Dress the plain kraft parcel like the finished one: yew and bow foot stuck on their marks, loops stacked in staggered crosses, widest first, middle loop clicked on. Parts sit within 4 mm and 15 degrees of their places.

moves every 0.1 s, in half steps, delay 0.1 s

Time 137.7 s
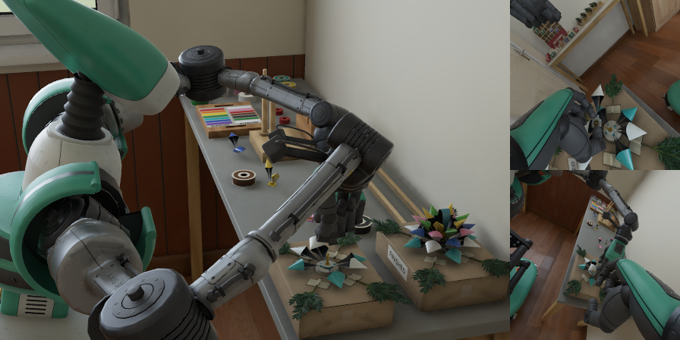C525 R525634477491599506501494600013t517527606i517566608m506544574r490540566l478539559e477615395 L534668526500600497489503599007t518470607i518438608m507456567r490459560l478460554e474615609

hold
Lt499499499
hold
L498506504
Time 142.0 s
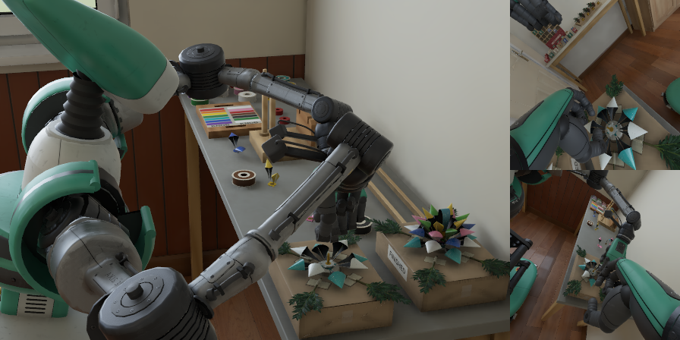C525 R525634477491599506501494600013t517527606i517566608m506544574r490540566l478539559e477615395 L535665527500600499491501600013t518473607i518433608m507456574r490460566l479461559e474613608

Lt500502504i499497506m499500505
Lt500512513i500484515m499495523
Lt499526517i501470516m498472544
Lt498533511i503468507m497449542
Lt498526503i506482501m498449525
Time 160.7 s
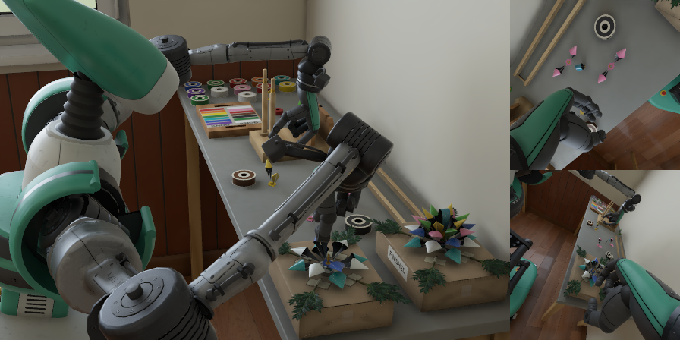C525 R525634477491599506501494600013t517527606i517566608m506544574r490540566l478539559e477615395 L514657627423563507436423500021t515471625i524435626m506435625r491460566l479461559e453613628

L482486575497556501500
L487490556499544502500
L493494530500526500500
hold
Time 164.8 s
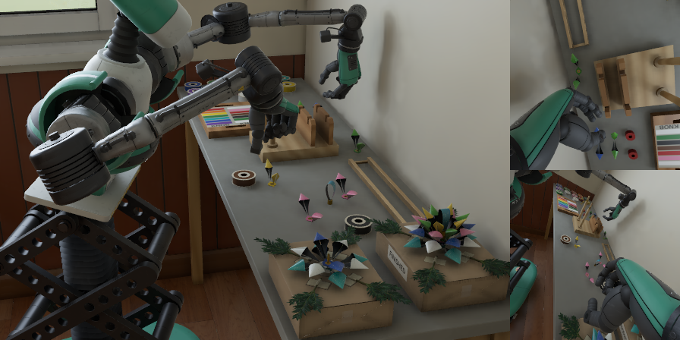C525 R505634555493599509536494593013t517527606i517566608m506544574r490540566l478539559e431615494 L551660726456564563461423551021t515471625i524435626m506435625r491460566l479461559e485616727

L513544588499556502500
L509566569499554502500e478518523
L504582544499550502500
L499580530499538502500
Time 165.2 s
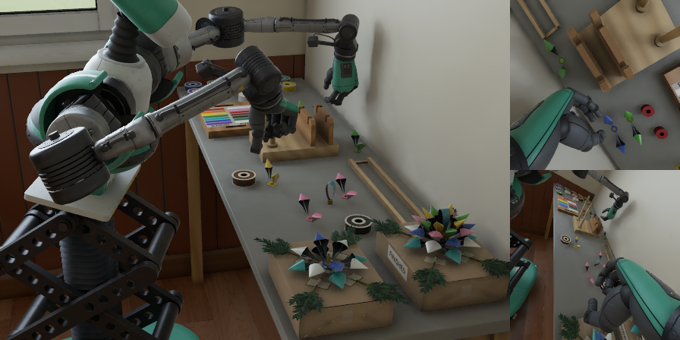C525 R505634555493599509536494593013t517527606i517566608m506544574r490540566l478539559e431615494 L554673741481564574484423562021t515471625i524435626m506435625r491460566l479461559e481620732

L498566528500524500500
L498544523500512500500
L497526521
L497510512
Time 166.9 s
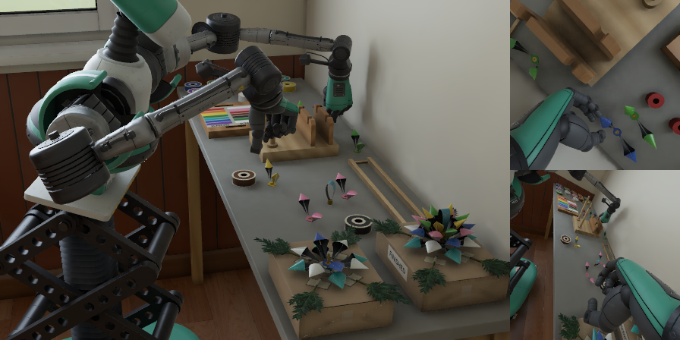C525 R505634555493599509536494593013t517527606i517566608m506544574r490540566l478539559e431615494 L553685747490564576492423564021t515471625i524435626m506435625r491460566l479461559e478624734

L491526518
L495520520
L498516519
L498512514
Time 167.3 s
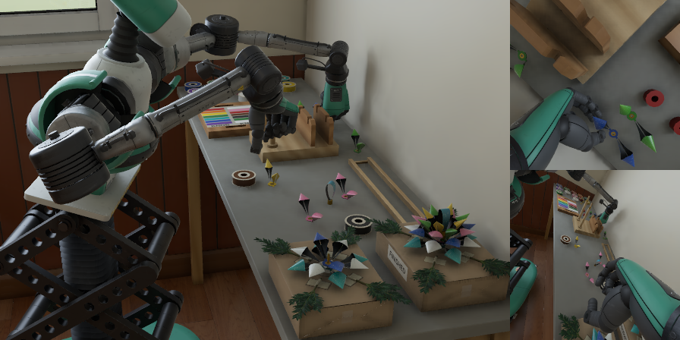C525 R505634555493599509536494593013t517527606i517566608m506544574r490540566l478539559e431615494 L552689750491564576493423564021t515471625i524435626m506435625r491460566l479461559e477625735

L498508513
L498506510
L499506506
Lm500497501
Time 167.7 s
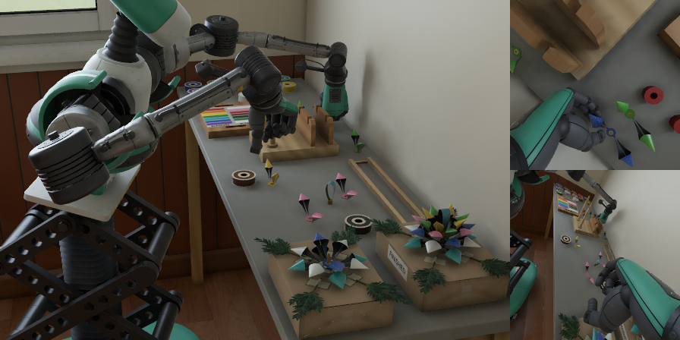C525 R505634555493599509536494593013t517527606i517566608m506544574r490540566l478539559e431615494 L552691752491564576492423564020t515471625i524435626m506438624r491460566l479461559e477626735

hold
Lt500495500i500504500m500500502
Lt500493500i500506500m500503501
Li500506500m500504501
Lt500494500i500506500m500505500
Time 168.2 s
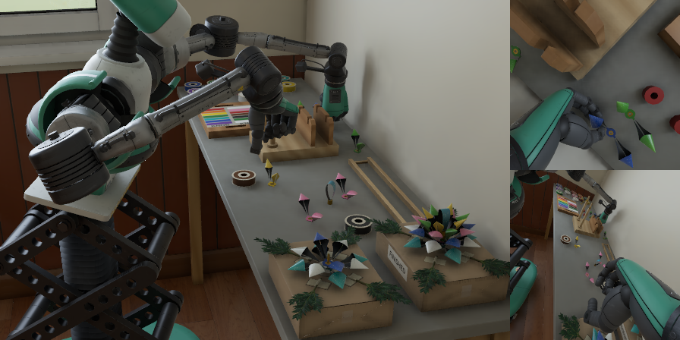C525 R505634555493599509536494593013t517527606i517566608m506544574r490540566l478539559e431615494 L552691753491564576493423564010t515466625i524440626m506441625r491460566l479461559e477626735

L497500501500500500500t500498500i500506500m500505500
Lt500497499i500502499m500501499
Lt500496498i499501499m500501499r500500499l500500499
Lt501495498
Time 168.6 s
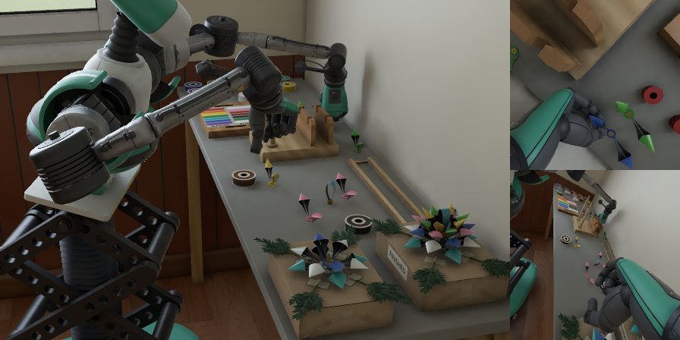C525 R505634555493599509536494593013t517527606i517566608m506544574r490540566l478539559e431615494 L552691753491564576493423564008t515466625i524443626m506442626r491460565l479461559e477626735

Lr499500498l500500498
hold
hold
L501476498
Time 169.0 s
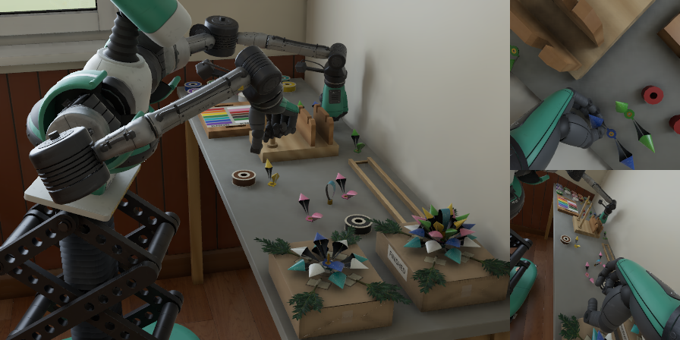C525 R505634555493599509536494593013t517527606i517566608m506544574r490540566l478539559e431615494 L552691753491564576493423564008t515465624i524442626m506442626r490460564l478461557e477626735

L500452496500498500500
L498426481500492500500e496472500
L494410466500486500500
L493396455500476500500
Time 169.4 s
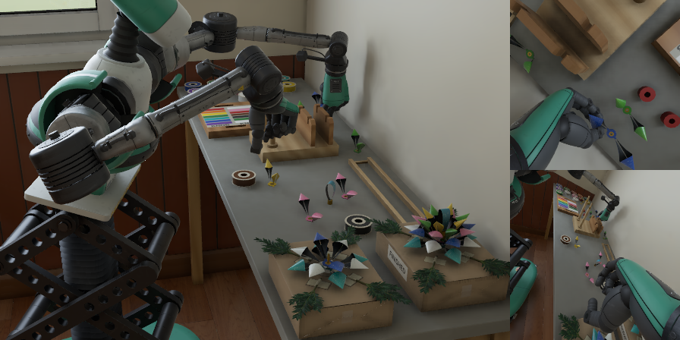C525 R505634555493599509536494593013t517527606i517566608m506544574r490540566l478539559e431615494 L551677749488565575489424564008t515465624i524442626m506442626r490460564l478461557e476621735

L492390447500468500500
L492386443500466500500
L491386440502468501500
L491386440501470503500e525456472
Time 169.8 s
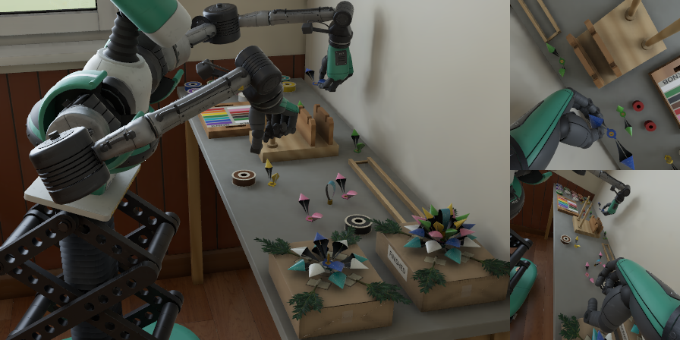C525 R505634555493599509536494593013t517527606i517566608m506544574r490540566l478539559e431615494 L549654737471565571475424560008t515465624i524442626m506442626r490460564l478461557e479615732

L491388440499468502500e523454465
L489394435500466500500e521444461
L488404423502464501500e514436456
L484422408502466501500e508430455
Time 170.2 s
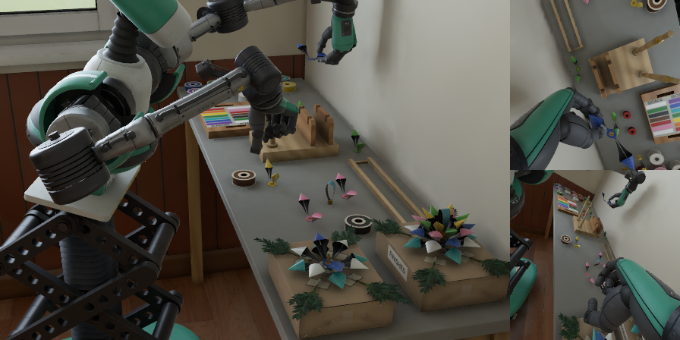C525 R505634555493599509536494593013t517527606i517566608m506544574r490540566l478539559e431615494 L546632723455564562462424552008t515465624i524442626m506442626r490460564l478461557e484604724

L480444393500468500500e503432457
L477472385500470500500e504454464
L477490381500470500500e507474470
L478510379500468500500e512490475
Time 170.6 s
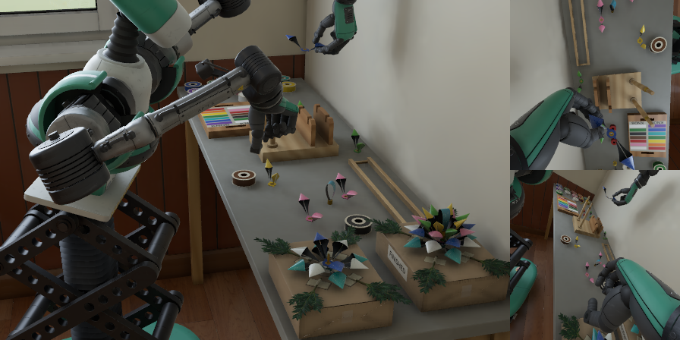C525 R505634555493599509536494593013t517527606i517566608m506544574r490540566l478539559e431615494 L541625699442564551451423542008t515465624i524442626m506442626r490460564l478461557e484593716

L477522381498468499500e513494477
L477538385498466499500
L478554392500466500500
L480572402499468502500
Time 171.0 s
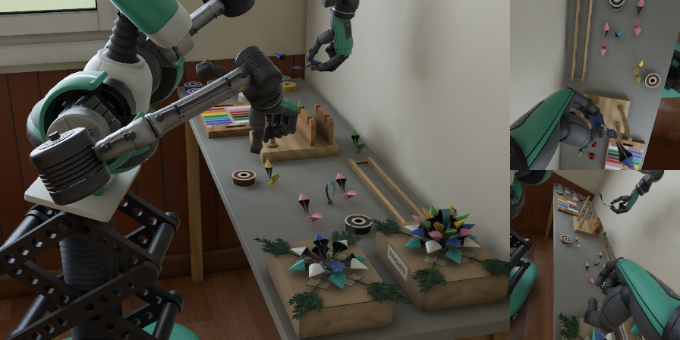C525 R505634555493599509536494593013t517527606i517566608m506544574r490540566l478539559e431615494 L536632674432564536443423529008t515465624i524442626m506442626r490460564l478461557e488593712

L483584410498468499500e518514486
L484586417498470499500
L485578424498472499500
L487564439498478499500
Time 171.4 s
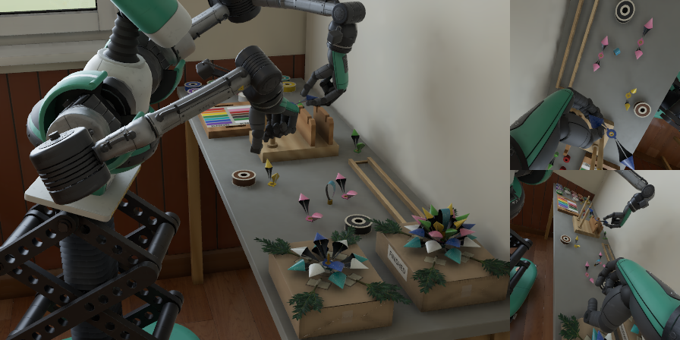C525 R505634555493599509536494593013t517527606i517566608m506544574r490540566l478539559e431615494 L533649656426564520438423517008t515465624i524442626m506442626r490460564l478461557e492597708

L491548454498482499500
L494526475
L497508492
hold
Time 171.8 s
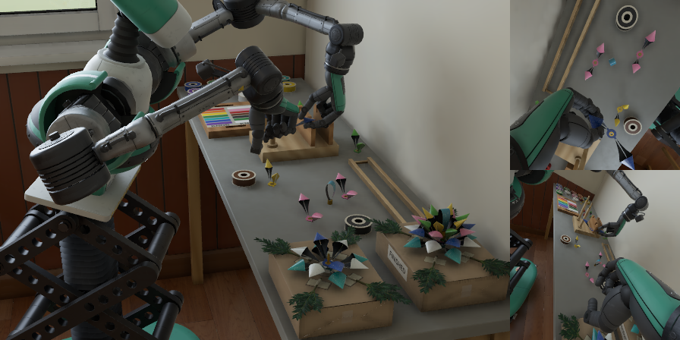C525 R505634555493599509536494593013t517527606i517566608m506544574r490540566l478539559e431615494 L531655649425564514437423512008t515465624i524442626m506442626r490460564l478461557e494599707

hold
hold
B500499500
B502494500
B505486500
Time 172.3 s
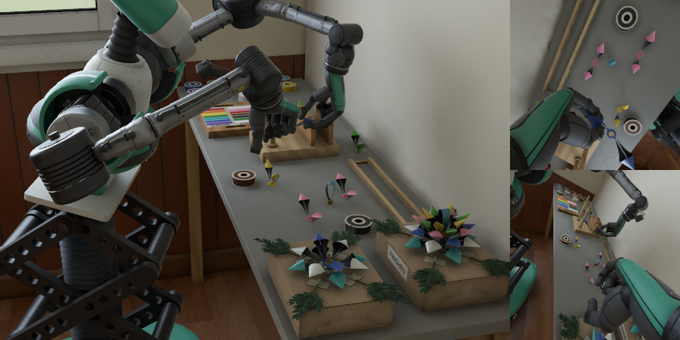C525 R505634555493599509536494593013t517527606i517566608m506544574r490540566l478539559e431615494 L531655649425564514437423512008t515465624i524442626m506442626r490460564l478461557e494599706

B509475500
B513465499
B516456499
B519449499
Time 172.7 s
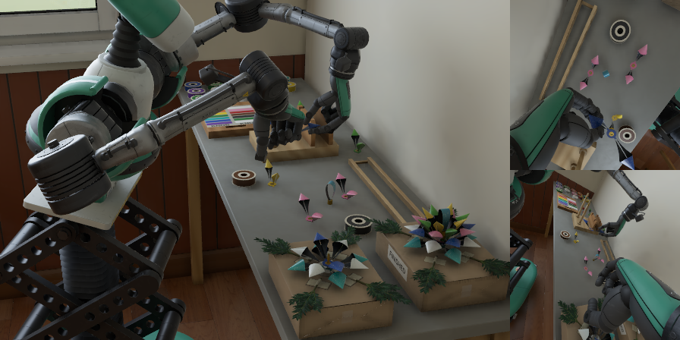C525 R508634540493599509536494593013t517527606i517566608m506544574r490540566l478539559e435615480 L535655635425564514437423513008t515465624i524442626m506442626r490460564l478461557e497599692

B521443500
B523438500
B523436500
B524435499
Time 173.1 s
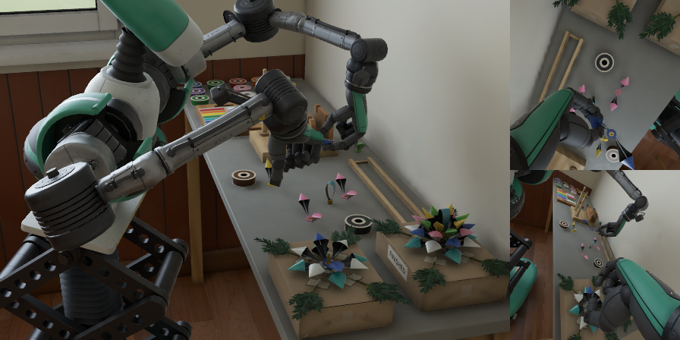C525 R515634514493599509536494593013t517527606i517566608m506544574r490540566l478539559e441615454 L542655609425564514437423512008t515465624i524442626m506442626r490460564l478461557e504599666

B523435499
B523438499
B521443499
B519449499
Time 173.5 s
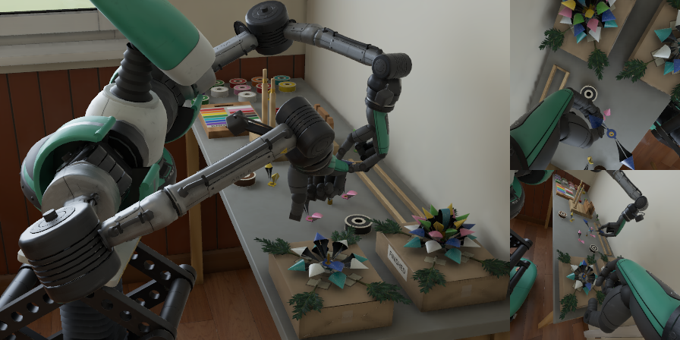C525 R521634486493599509536494593013t517527606i517566608m506544574r490540566l478539559e447615427 L548655581425564515437423512008t515465624i524442626m506442626r490460564l478461557e511599639

B516455500
B513464500
B509474500
B505485499
